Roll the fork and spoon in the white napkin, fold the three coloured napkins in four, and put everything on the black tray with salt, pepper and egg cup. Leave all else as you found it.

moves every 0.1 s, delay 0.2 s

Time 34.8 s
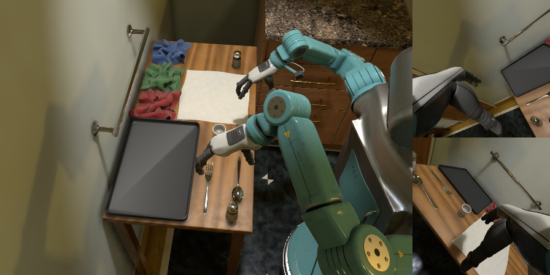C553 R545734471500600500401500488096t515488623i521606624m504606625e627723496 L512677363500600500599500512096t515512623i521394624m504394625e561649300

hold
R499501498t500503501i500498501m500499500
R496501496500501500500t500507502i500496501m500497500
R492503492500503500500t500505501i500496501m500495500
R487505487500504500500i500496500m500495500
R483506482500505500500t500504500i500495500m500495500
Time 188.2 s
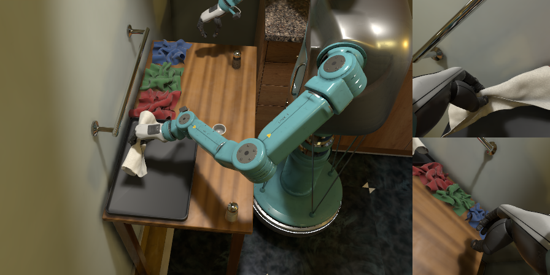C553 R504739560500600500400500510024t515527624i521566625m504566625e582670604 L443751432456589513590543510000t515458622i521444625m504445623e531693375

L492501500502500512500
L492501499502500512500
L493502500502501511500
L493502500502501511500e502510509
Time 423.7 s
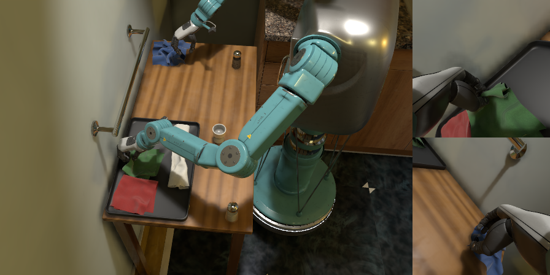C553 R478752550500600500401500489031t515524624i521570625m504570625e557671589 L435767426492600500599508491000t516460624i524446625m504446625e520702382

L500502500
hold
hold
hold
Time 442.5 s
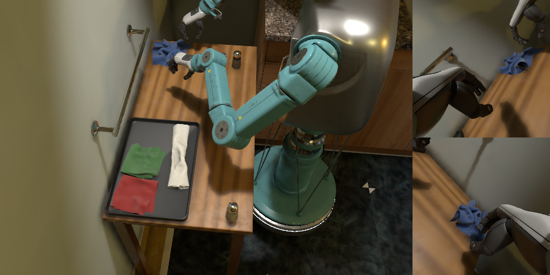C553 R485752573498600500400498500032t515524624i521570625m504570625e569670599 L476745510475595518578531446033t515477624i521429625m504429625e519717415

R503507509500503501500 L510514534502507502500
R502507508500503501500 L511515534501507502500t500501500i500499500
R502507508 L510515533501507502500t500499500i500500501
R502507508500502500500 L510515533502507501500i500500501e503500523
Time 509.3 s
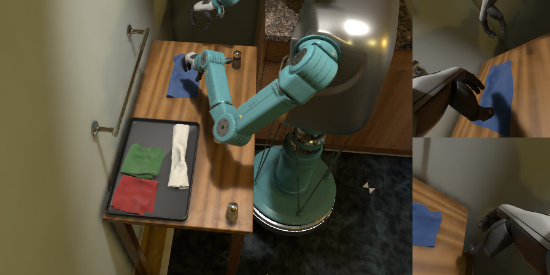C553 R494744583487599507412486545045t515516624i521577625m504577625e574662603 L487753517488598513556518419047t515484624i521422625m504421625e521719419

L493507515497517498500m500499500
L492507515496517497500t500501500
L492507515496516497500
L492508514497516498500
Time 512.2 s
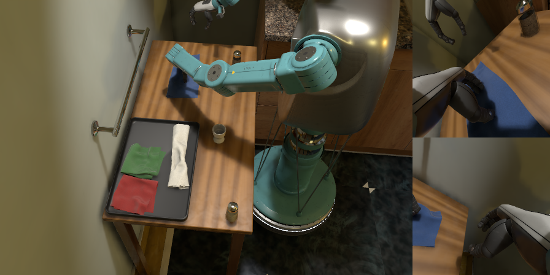C553 R494744583487599507412486545045t515516624i521577625m504577625e574662602 L479771535500600502494501400052t515488624i521421625m504420625e513700455

Lt500491500i500505500m500503500
Lt500490500i500505500
Lt500489499i500506499m500504499
L501503500t500489499i500505500m500504500
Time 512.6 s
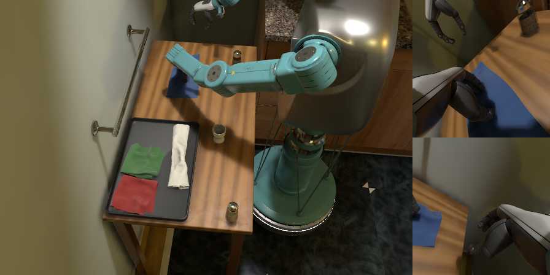C553 R494744583487599507412486545045t515516624i521577625m504577625e574662602 L479771535499600501494501400047t515485624i521424625m504422625e513700455

Lt500492499
Lt501496500m500503500
L500503499
L500504499t500501501m500501500
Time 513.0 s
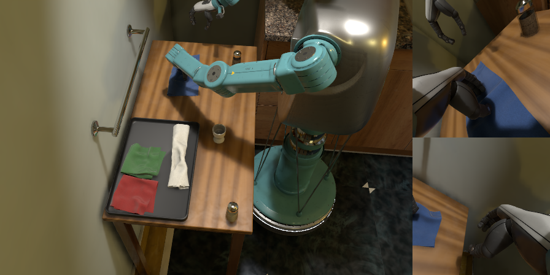C553 R494744583487599507412486545045t515516624i521577625m504577625e574662603 L479771535499600502494502400033t515475623i521429625m504426625e513701455

Lt500503501i500499500
Lt500504501i500498501
L501504499t500502501i500500501m500501501
Lt500499500i500502500m500501500
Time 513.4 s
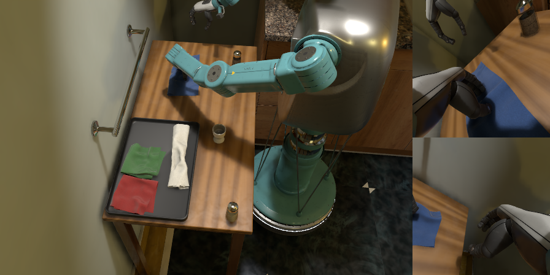C553 R494744583487599507412486545045t515516624i521577625m504577625e574662603 L479771535500600502494502400033t515476624i521429625m504427625e513700455

Lt500494499i500505499m500502499
Lt500495499m500502499
Lt500497500i500502500m500501500
Lt500500501i500499500
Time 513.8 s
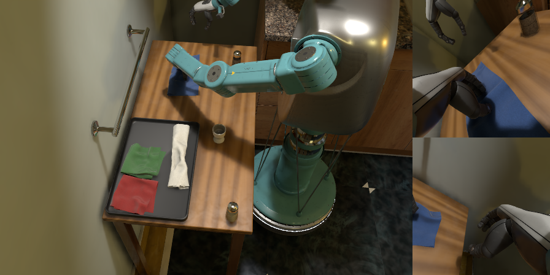C553 R494744583487599507412486545045t515516624i521577625m504577625e574662603 L479771535499600502494502400029t515474623i521431625m504429625e513701455

Lt500501501
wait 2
Lt500501500
Lt500502500
Lt500501500i500499500
Lt501497500i500502500m500501500
Lt501491498i500505499m500503499
Lt501486497i500508498m500504499
Lt502484496i499510498m500505499
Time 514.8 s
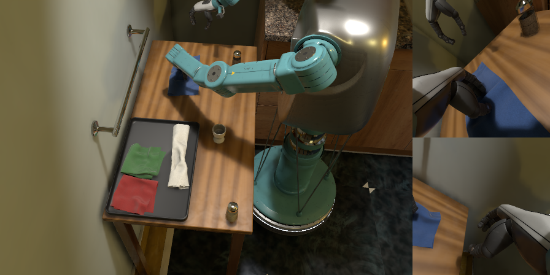C553 R494744583487599507412486545045t515516624i521577625m504577625e574662603 L479771535499600502494502400028t515473623i521431625m504429625e513701455

Lt501489497
Lt500495499i500504500m500503500
L500503499t500501501i500500501
L500504499t499505502i500498501m500501501
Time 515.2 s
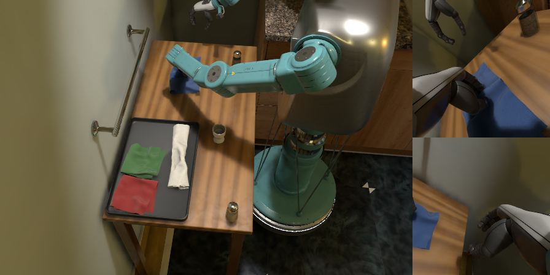C553 R494744583487599506412486545045t515516624i521577625m504577625e574662603 L479772535500600502494502400006t517458620i520441623m504434624e513701455

Lt499506502
L500505498t499505502i500497501
Lt500504502i501496501
Lt500504502m500499501
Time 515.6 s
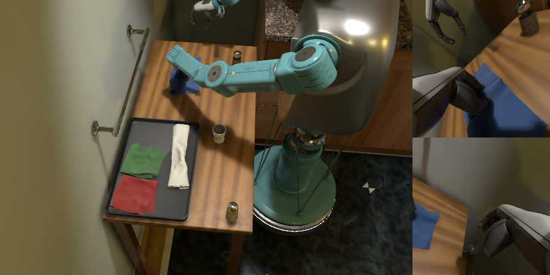C553 R494744583487599507412486545045t515516624i521577625m504577625e574662603 L479772535500600503494503400007t516461622i520441623m504436624e514701455

Lt500507502i500495502
Lt499508502m500500501
L500505497t499508502i500497501
L500505497t500504502m500499501
Lt500499500i500501500m500499500
Lt500496499i500503499m500501499
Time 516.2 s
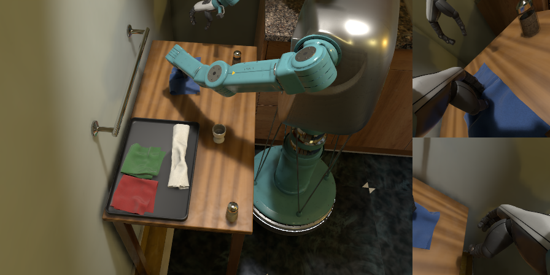C553 R494744583487599507412486545045t515516624i521577625m504577625e574662603 L479772535500600503494503400012t515464623i521439625m504436625e513701455

L500504498
Lt501491497i500506498m500503499
L501504498t502485494i500510496m500506498
Lt502483493i499511496m500506498
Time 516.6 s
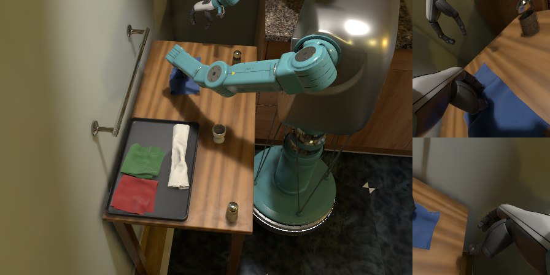C553 R494744583487599507412486545045t515516624i521577625m504577625e574662603 L479772535500600503494503400008t515462622i521440624m504437624e513701455

L500504499i499510497
L500504499t502485494m500503499
Li500511496m500503499
L500505498t503484493i500511496m500504499
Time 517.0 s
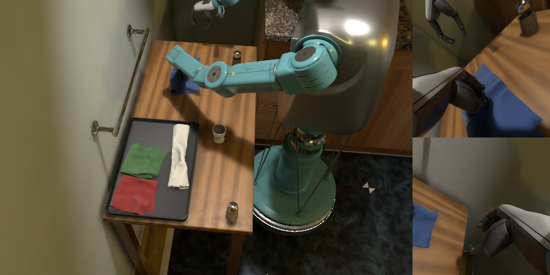C553 R494744583487599507412486545045t515516624i521577625m504577625e574662603 L479772535500600503494503400000t515457621i520443623m504441623e514701455

Li500512496
Lt502483493
hold
Li499512495m500504499
Li498513495
Lt502482492
hold
Li500514495m501504499
hold
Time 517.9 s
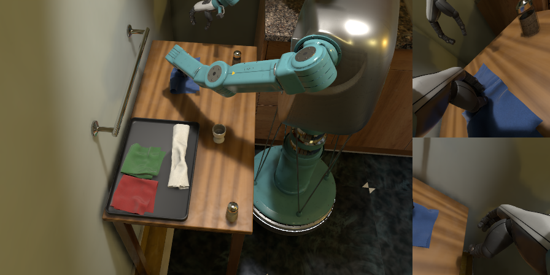C553 R494744583487599507412486545045t515516624i521577625m504577625e574662603 L479772535500600503494503400000t515457622i520443624m504443623e513701455

hold
L501504498t502481492m500505498
L501501498
L501496498
L501490499499500500500i498515494
L501485499498500500500
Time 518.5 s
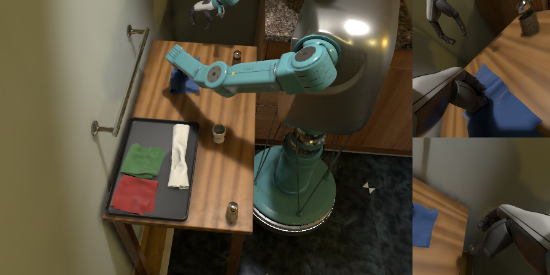C553 R494744583487599507412486545045t515516624i521577625m504577625e574662603 L479771535500600503494503400000t516456622i522443624m504444624e513701455

L501481499t503482492m501505498e489493491
L500480499499500499500
L500480499
L501480499499499500500i499516494
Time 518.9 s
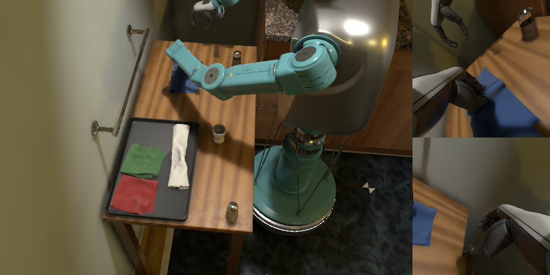C553 R494744583487599506412486545045t515516624i521577625m504577625e574662603 L480766534500600500494500400000t515456622i521443625m504444624e510700451

L502481498499499500500t503481491
L503482495m500506498
L504481492500498499500
L505481490500497500500
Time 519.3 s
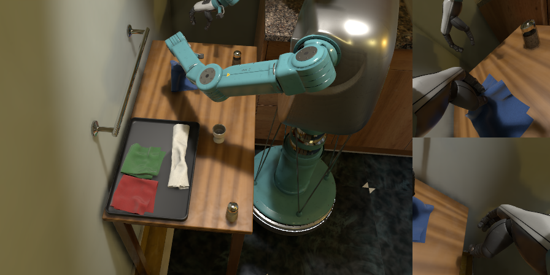C553 R494744583487599506412486545045t515516624i521577625m504577625e574662603 L480758534500600499495499400000t514456622i520444625m505444624e507697447

L507481488500496500500t504480491i500516493
L508482487499496500500
L507482487499496499500
L507482487500496499500m500506497e493493481
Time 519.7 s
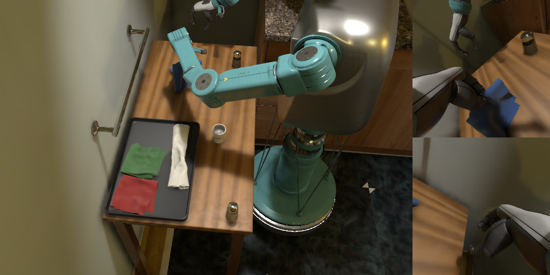C553 R494744583487599506412486545045t515516624i521577625m504577625e574662603 L482749530500600499499499400000t515456622i521444625m504445624e504696439

L506481488500496500500
L506483489500497500500i497516493
L505486490500497499500
L504490493
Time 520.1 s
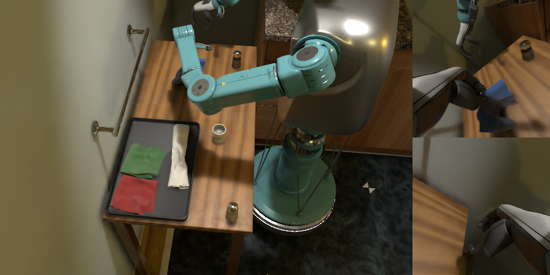C553 R494744583487599506412486545045t515516624i521577625m504577625e574662603 L485742524500600499505499400000t515455622i523444625m504445624e501693431

L502494495500499500500t503480491
L501497498
hold
hold
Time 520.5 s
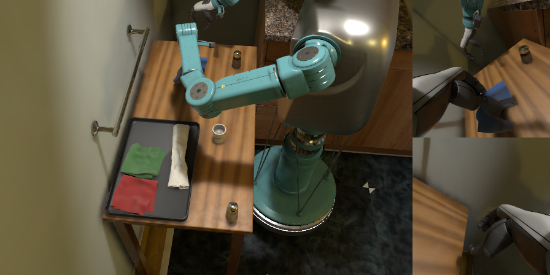C553 R494744583487599506412486545045t515516624i521577625m504577625e574662603 L487737521500600499508499400000t515455622i522444625m504445624e500692427

hold
hold
hold
hold
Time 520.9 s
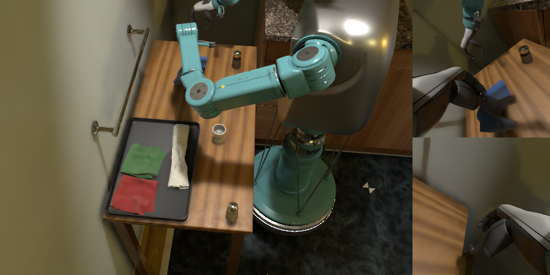C553 R494744583487599507412486545045t515516624i521577625m504577625e574662603 L487737521500600499508499400000t515455623i522444625m504445624e500692427

hold
hold
hold
hold
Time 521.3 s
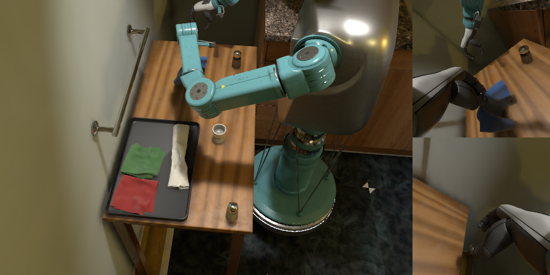C553 R494744583487599507412486545045t515516624i521577625m504577625e574662603 L487737521500600499508499400000t515455623i522444625m504445624e500692427

hold
hold
L500500498500498500500
L500499495500497500500
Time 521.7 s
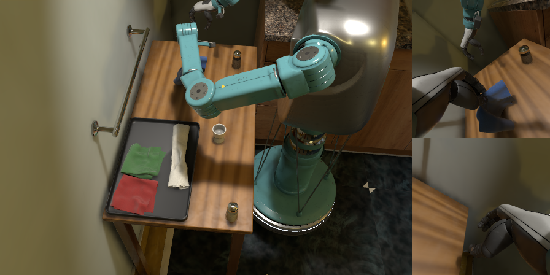C553 R494744583487599507412486545045t515516624i521577625m504577625e574662603 L487737521500600499508499400000t515455623i522444625m504445624e500692427

L500498491500495500500
L499498486500492500500
L499498482500489500500
L499497477500487500500
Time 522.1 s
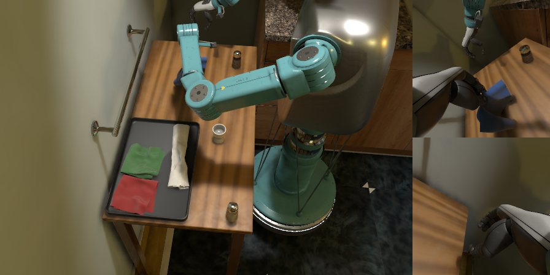C553 R494744583487599506412486545045t515516624i521577625m504577625e574662603 L487736519500600499512499401000t515455623i522444625m504445624e500692425

L499496474500485500500
L498495472500483500500
L498495470500482500500
L498496470500483500500
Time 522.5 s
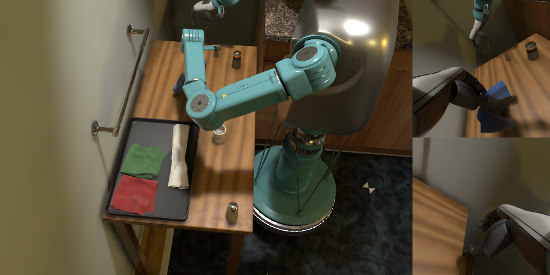C553 R494744583487599506412486545045t515516624i521577625m504577625e574662603 L486735510500600500530500405000t515455623i522444625m504445624e501693415

L498496471500483500500
L498496471499483500500
L498497471499482500500
L498497471500482501500e506497479
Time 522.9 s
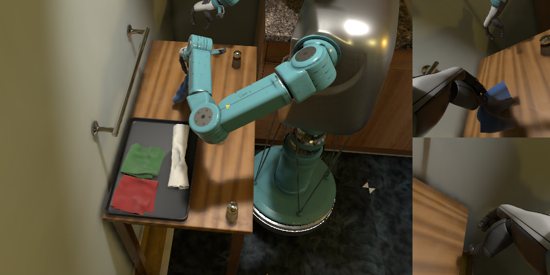C553 R494744583487599506412486545045t515516624i521577625m504577625e574662603 L485733498500600500553500415000t515455623i522444625m504445624e503694404

L497498471500483501500
L496499471500483501500
L496500472500483501500
L496500472500483501500
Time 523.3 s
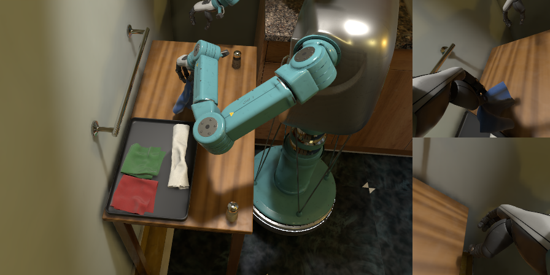C553 R494745583487599506412486545045t515516624i521577625m504577625e574662603 L484732485499600500573501431000t515455623i522444625m504445624e506693395

L496500471500483501500
L496500471500483501500
L495500472501483501500
L495500472500483501500
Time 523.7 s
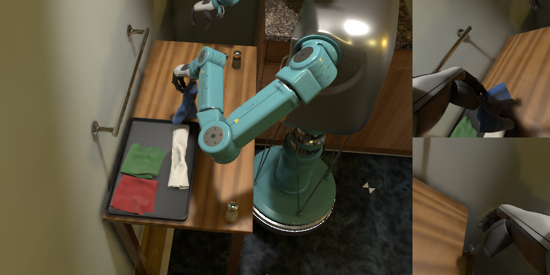C553 R494744583487599506412486545045t515516624i521577625m504577625e574662603 L482732472497600501589503454000t515455623i522444625m504445624e511693386

L496500474500484501500
L496500476500485501500
L497500480500488501500
L497500484500490501500e502495494
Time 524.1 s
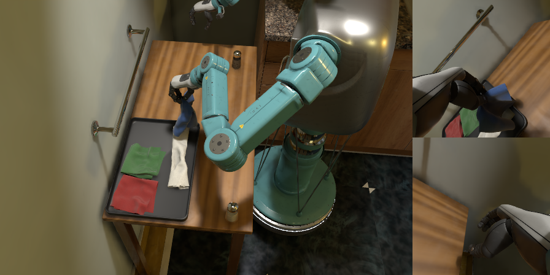C553 R494744583487599506412486545045t515516624i521577625m504577625e574662603 L480732462496600501596504474000t515455623i522444625m504445624e513692382

L499500490500493500500
L499500494500496500500
hold
L500500499
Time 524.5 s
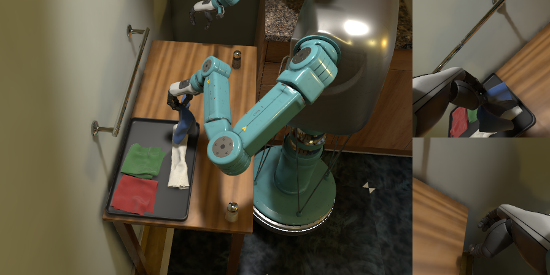C553 R494745583487599506412486545045t515516624i521577625m504577625e574662603 L479732455495600501599505489000t515455623i522444625m504445624e515691379

hold
hold
hold
hold
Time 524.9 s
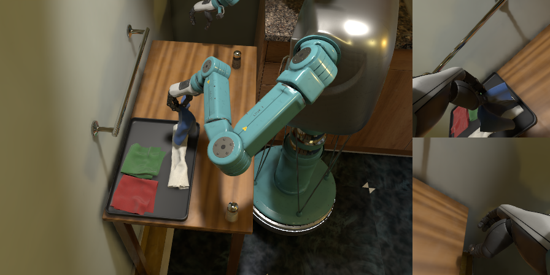C553 R494744583487599507412486545045t515516624i521577625m504577625e574662603 L479732454495600500599505490000t515455623i522444625m504445624e515690378

hold
hold
hold
hold
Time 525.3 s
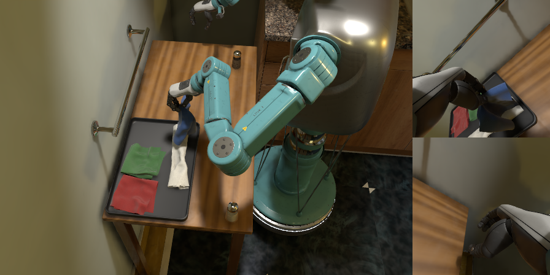C553 R494744583487599507412486545045t515516624i521577625m504577625e574662603 L479732454495600500599505490000t515455623i522444625m504445624e515690378

L499500500499500498500
L498500500499501496500
L496500500499502493500
L494500500499503491500
L494500501499503490500
L494500501498503490500
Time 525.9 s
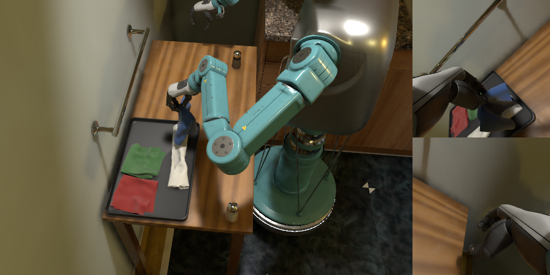C553 R494744583487599507412486545045t515516624i521577625m504577625e574662603 L479732454500600499599499489000t515455623i522444625m504445624e514690379

L494500501498503490500
L494500501499503490500
L495500500499503490500
L495501500498503491500
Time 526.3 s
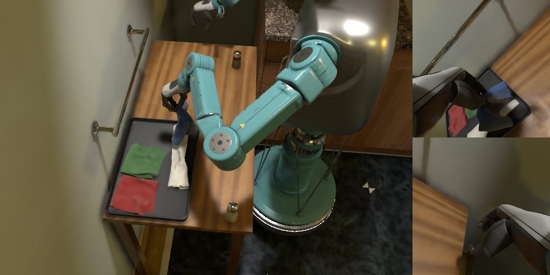C553 R494744583487599507412486545045t515516624i521577625m504577625e574662603 L477732454515599496598485484000t515455623i522444625m504445624e512688381

L494500501498503491500
L494501501499503491500
L495500500499502492500
L497500500499502494500
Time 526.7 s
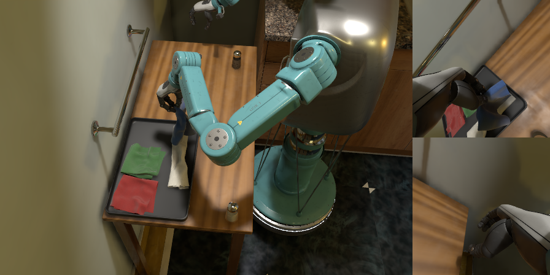C553 R494744583487599507412486545045t515516624i521577625m504577625e574662603 L475732455528596493594471481000t515455623i522444625m504445624e509688384

hold
hold
hold
hold
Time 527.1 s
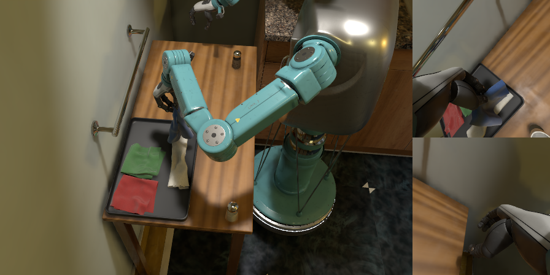C553 R494745583487599507412486545045t515516624i521577625m504577625e574662603 L474732455536593491590463478000t515455622i522444625m504445624e508688387

hold
hold
hold
hold
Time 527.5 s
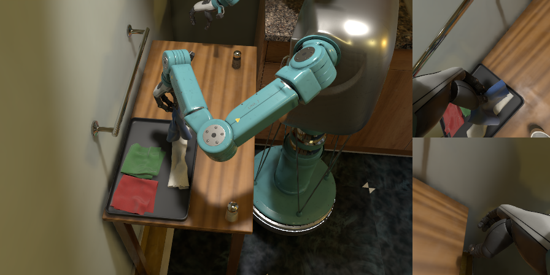C553 R494744583487599506412486545045t515516624i521577625m504577625e574662603 L474732455536593491590463478000t515455622i522444625m504445624e508688387

hold
hold
hold
hold
